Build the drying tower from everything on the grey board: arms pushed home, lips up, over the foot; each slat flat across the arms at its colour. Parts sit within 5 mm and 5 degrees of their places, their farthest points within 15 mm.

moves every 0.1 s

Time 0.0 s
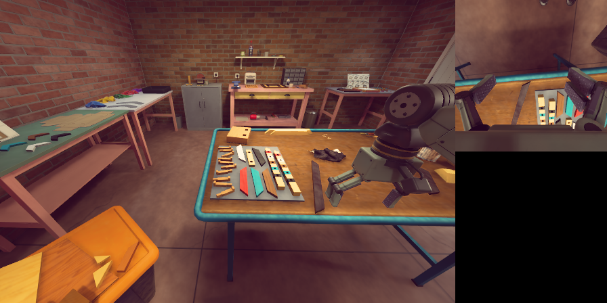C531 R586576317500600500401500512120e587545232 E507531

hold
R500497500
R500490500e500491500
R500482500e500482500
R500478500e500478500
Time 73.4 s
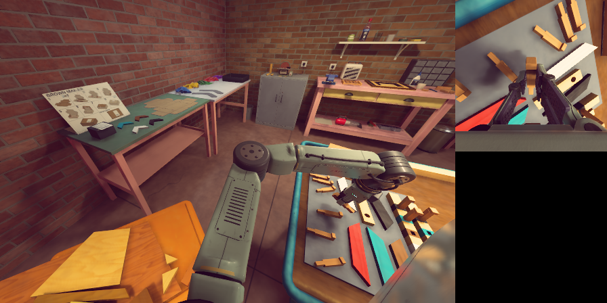C536 R615622344511594531578472557016e518565330 E471536

R519495488515511504500
R522495486515511504500
R525494485515511504500e527487487
R527493484515511504500e531487484
R529492482515511504500e532490482
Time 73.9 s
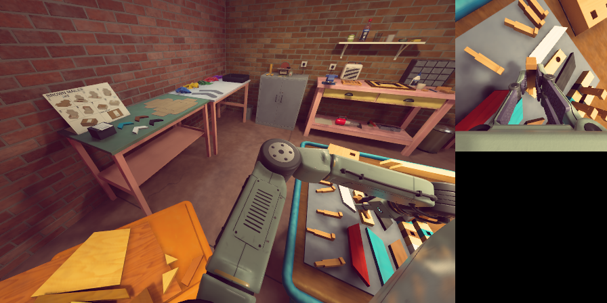C535 R630619335513581557590467527016e533559324 E471536

R530492481515510504500e531494481
R530491481515511504500e532494479
R529492482516511504500e529495479
R527493483515511504500e525496480
R526494484515511504500e523497480
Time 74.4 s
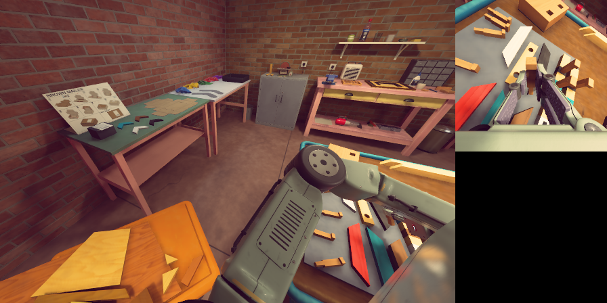C536 R646615326520564574596471499016e549556312 E471536

R523495485515511504500
R521496486516511505500
R519496488516511505500
R518497489515511505500
R517498489515510505500
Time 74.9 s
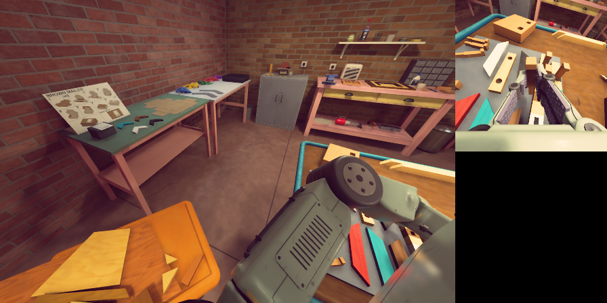C536 R657613319532543585595484473016e559556303 E471536

R516500489515510505500e513500485
R516503489515510505500
R513511492512509504500e510512493
R509519494509507503500e507522500
R504514497505503501500e504517501
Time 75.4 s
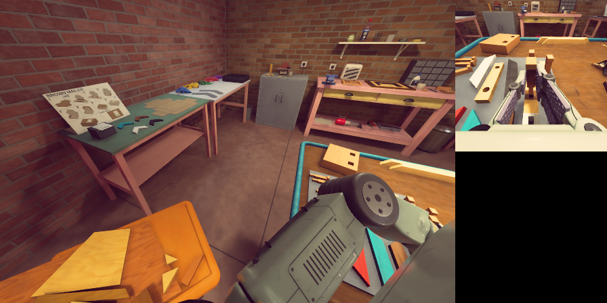C536 R663618315542527587590499457016e565562298 E471536

hold
hold
hold
R500502500
R500504500
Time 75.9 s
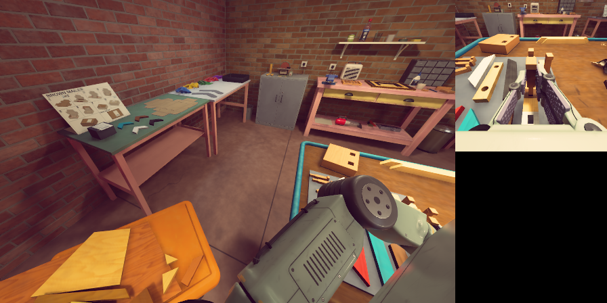C536 R664619314542525587590500457016e566563298 E471536

R500507500
R500509500499501501500
R500511500498501501500
R500515500497500501500
R500520500
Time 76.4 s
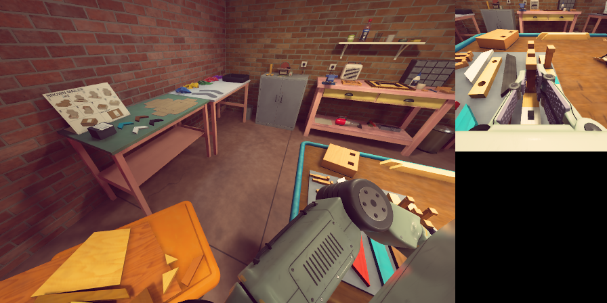C535 R664624314542527586590500456016e566566299 E471536

R500521499
R500515499
hold
hold
hold
R500505500499500501500
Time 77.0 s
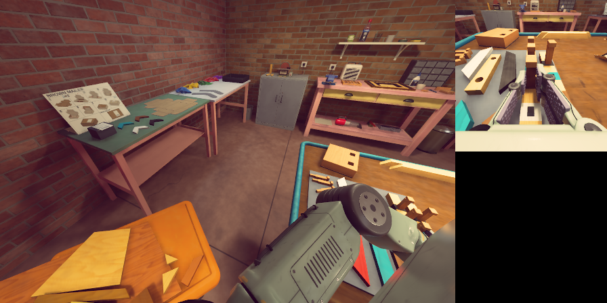C535 R664627314542526587590500456016e567569298 E471536

R500501500499500500510
R500500500500500500509
hold
hold
hold
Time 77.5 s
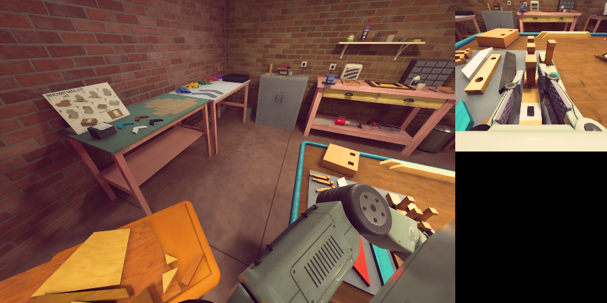C535 R664627314542526587590500456025e567569298 E471536

hold
R496495491498503503500e496487502
R492490483495506507500
R493490484494508510500
R495494488493510513500
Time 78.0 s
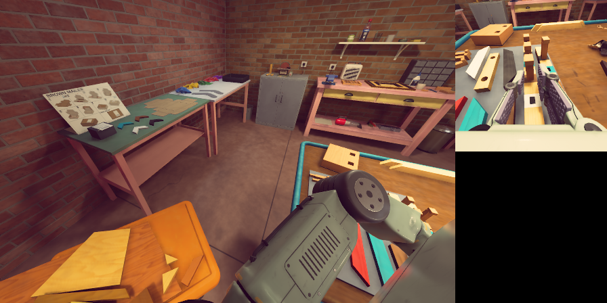C535 R661624308547537580585507448025e564562300 E471536

R497496491492510514500
R497497493492510514500
R498498494492511513500
R498498495492511513500e487487508
R496498495492510514500e487491509
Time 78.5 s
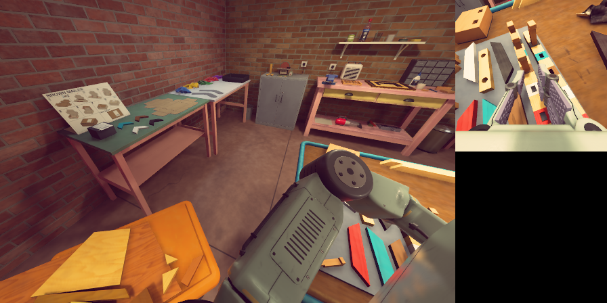C536 R659622305549560564569518430025e556554306 E471536

R494497495491510514500e486502514
R490497497491510513500e484503516
R487495499491510513500
R483493498491510513500
R478492498491510514500
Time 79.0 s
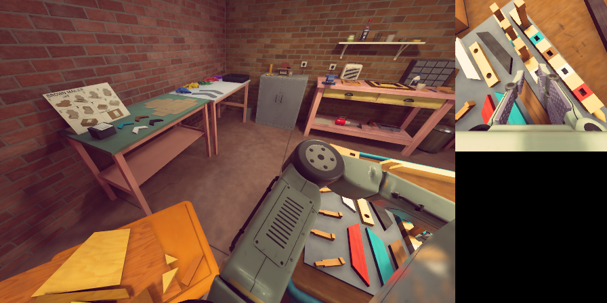C535 R652620303541581543550520416025e547553313 E471536

R471491500491510514500
R466489502491509513500e475505518
R458486504490509513500e470507520
R451486505490508514500e467501518
R447488504490507514500e466496515
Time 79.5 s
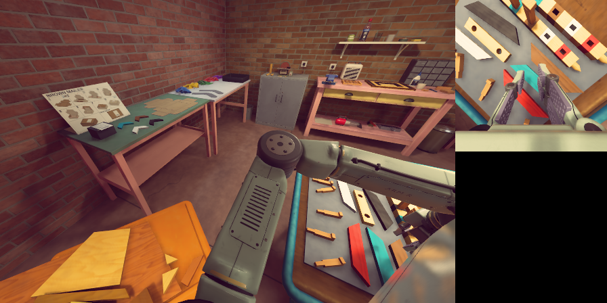C536 R630612304525595521530513406025e532553322 E471536

R447492501491507515500e470495511
R448497499492507516500e476499509
R450502497492506517500e481502507
R452509494493505517500e487504505
R453516491494505518500e492505504
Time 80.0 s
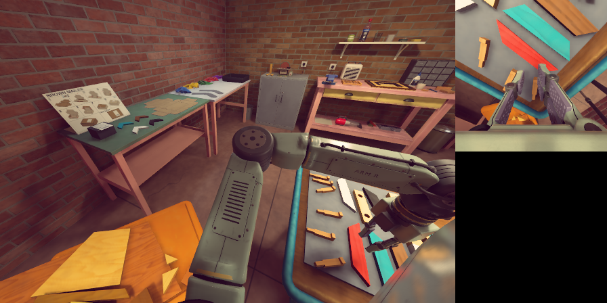C536 R603613302498600505515505401025e518552327 E471536

R456520489494505519500e496508504
R459524489495505518500e499511504
R469528491496504514500e500513504
R480529494498502509500e502514503
R490519497e501509502
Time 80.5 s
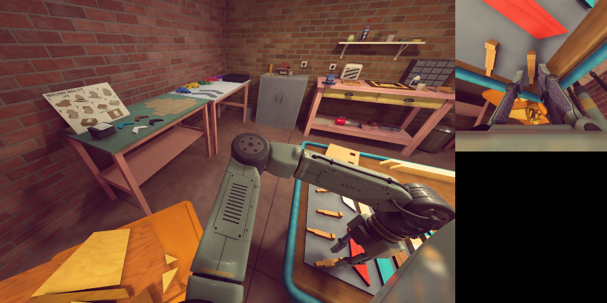C536 R586626297475597498507500400025e517558329 E471536

R497507499500500502500e500503501
hold
hold
R500507501500500500500
R500515500
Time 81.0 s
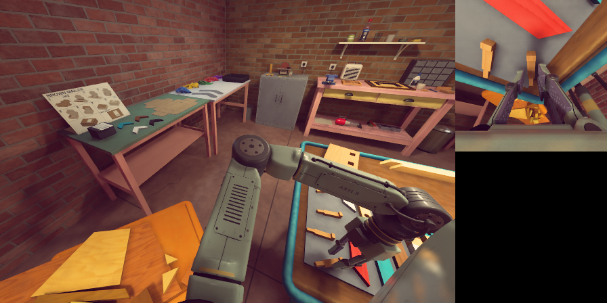C535 R586629297474597498508500400025e517560329 E471536

R500518500
R500515500
R500510500e501501500
Re499498500
hold
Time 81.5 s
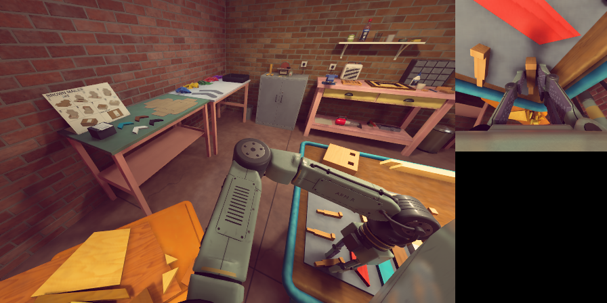C535 R586635297474597498507500400025e518563330 E471536

R500500500500499500475
hold
hold
hold
hold
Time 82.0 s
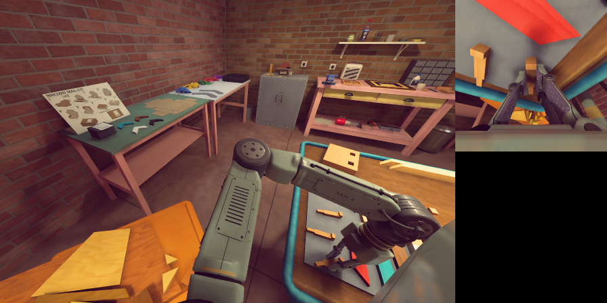C536 R586635297474597498508500400016e518563330 E471536

hold
hold
hold
R504486500501499497500
R508473501503497494500
R513475501506495491500e497481496
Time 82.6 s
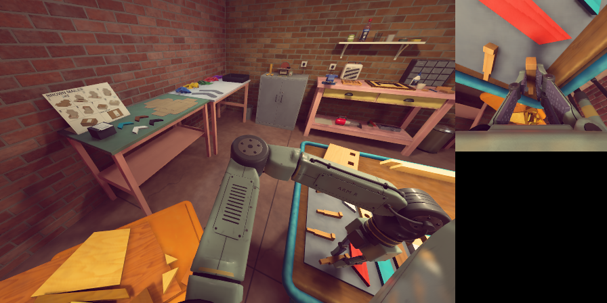C535 R588627297480598500512503401016e517560330 E471536

R518484500508493488500
R520492500509492487500
R519496501509492486500
R520498501509492486500
R521498501509492486500e503490496
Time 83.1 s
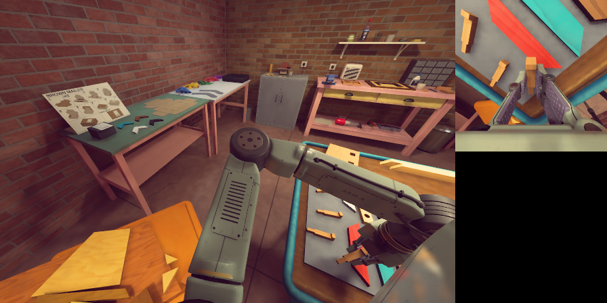C536 R598624298501599515527514405016e516554328 E471536

R523498501509491486500
R523497501509492486500e509502498
R524497502510492486500e512511500
R526497502510492486500
R527496502509492486500
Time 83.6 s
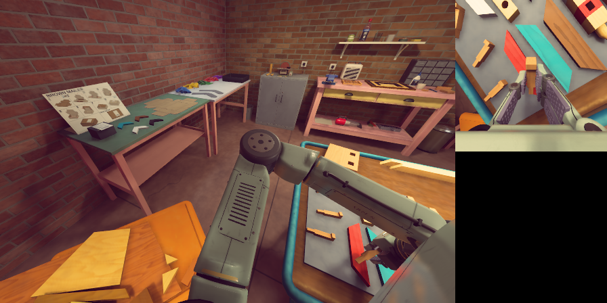C536 R613622298524590536548521415016e522554326 E471536

R529495502509492486500
R530495503510492487500
R531495503510491487500
R531494503510491486500
R531494503510492486500
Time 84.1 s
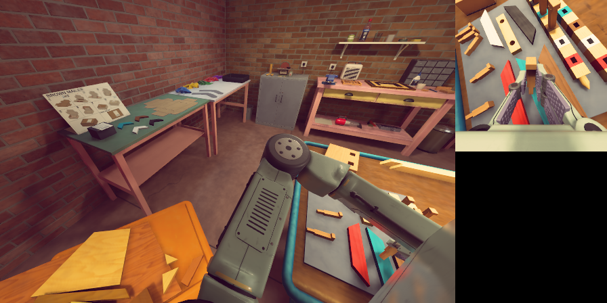C536 R629619300538574556566521428016e535554321 E471536

R530494503509492487500e527500484
R529494502509492486500
R527493502510492486500
R525494501510492487500
R525493500510492486500
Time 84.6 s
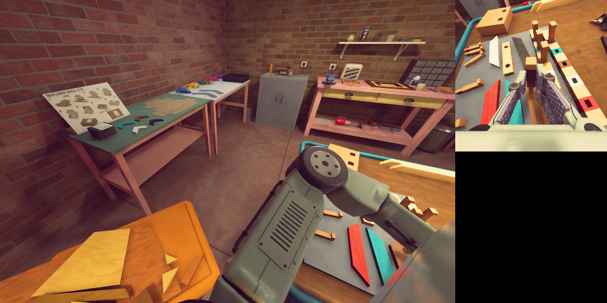C536 R645616301544551574581513443016e550557312 E471536

R524493500510492486500
R523495500509492486500e525507478
R522498500509493487500e525507476
R518506500508495489500e521512480
R512515500505496492500e517518485
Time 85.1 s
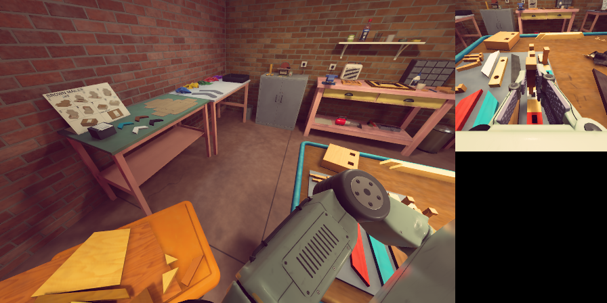C535 R656616301543528586589501455016e564562300 E471536

R506513500502498496500
hold
hold
hold
R500503500
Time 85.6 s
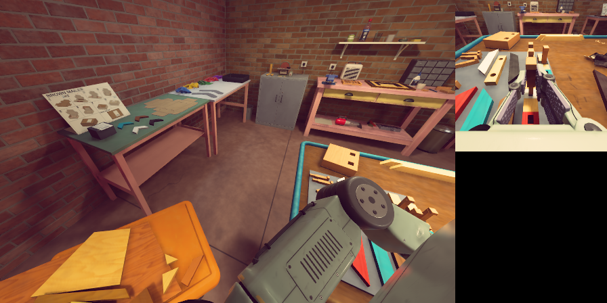C536 R657618301542526587590500456016e566565299 E471536

R500505500
R500507500
R500508500
R500511500498500501500
R500515500497500502500
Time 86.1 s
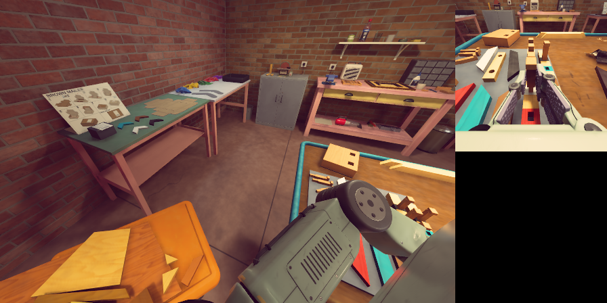C535 R657623301542528586590500456016e566568299 E471536

R500520500
R499522500
R499516499
hold
R500511500
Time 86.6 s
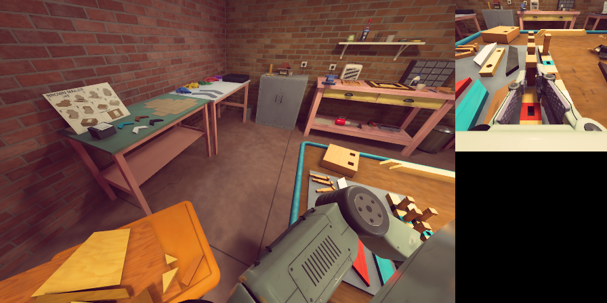C535 R657627301542527587590500456017e567572298 E471536

hold
R500508500
R500504500499500501500
R500501500500500500510e500496499
R500500500500500500509
hold
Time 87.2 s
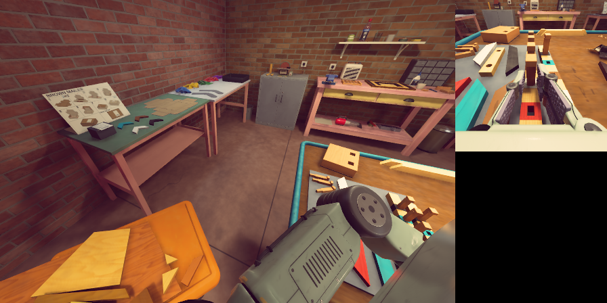C536 R657627301542526587590500456025e567571298 E471536

hold
hold
hold
R496494487500502500500
R493489473500506499500
R497492467499511498500
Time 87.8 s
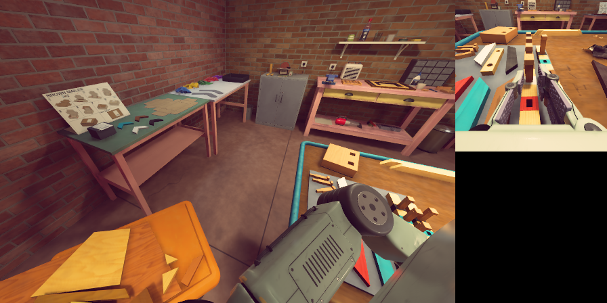C536 R656626297544527586589499454025e567569298 E471536

R503498471499515498500
R506498473499518497500e494489505
R505496476499517497500
R504494479499515498500
R503495484499512499500
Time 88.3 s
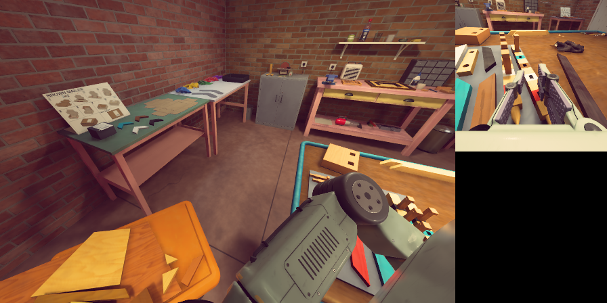C535 R658623281570525567570494429025e564564301 E471536

R502497491499507499500
hold
hold
R500500500
R501499499500501500500
R504498498499502499500
